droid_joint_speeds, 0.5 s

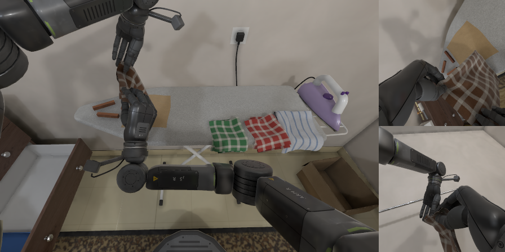R joints 48 -7 -86 89 -78 -89 134, 442 173 1150, 88 45 14, 20 -63 75, 0, tips 14 38 125, 22 51 126, 4 49 126, -13 47 122, -27 49 109. L joints 110 19 -98 67 79 -106 37, 543 194 1165, -42 44 -79, -91 -16 39, 0, tips 16 -49 123, 21 -63 125, 4 -64 124, -12 -60 122, -27 -63 109. Torso joints 346. Base. Head 0 49. Camera 76 2 1439, 65 0 -76, 0 -100 0

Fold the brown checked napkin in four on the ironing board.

[-0.06, 0.08, -0.03, -0.01, -0.05, -0.02, 0.09, 1.00, 0.000, 0.000, 0.000, 0.000, 0.000, 0.000, 0.000, 0.000, 0.000, 0.000, 0.000, 0.000, 0.000, 0.000, 0.000, -0.08, -0.03, 0.01, 0.05, -0.04, 0.07, 0.11, 1.00, 0.000, 0.000, 0.000, 0.000, 0.000, 0.000, 0.000, 0.000, 0.000, 0.000, 0.000, 0.000, 0.000, 0.000, 0.000, 0.000, 0.000, 0.000, 0.000, 0.00, 0.00]
